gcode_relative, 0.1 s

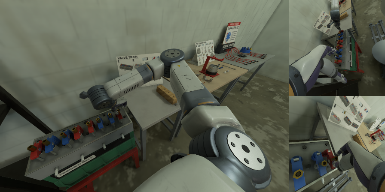R 498 -177 121, 0 1 -100, 58 -81 -1, 4, tips 15 33 123, 16 59 125, 7 45 62, -10 43 55, -22 42 50. L 410 284 320, 1 0 -100, -34 94 0, 96, tips 15 12 123, 21 -106 124, 4 -106 125, -13 -107 122, -28 -104 102. Base. Head -40 40. Camera 115 -55 549, 59 -49 -65, -64 -77 0

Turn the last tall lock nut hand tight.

T1 G91 G1 X0.2 Y0.0 Z0.6 A0.0 B-0.2 C-1.8 S0.3
T1 M100 (thumb) -2.1 -6.3 2.3
T1 M100 (index) -1.5 8.2 3.4
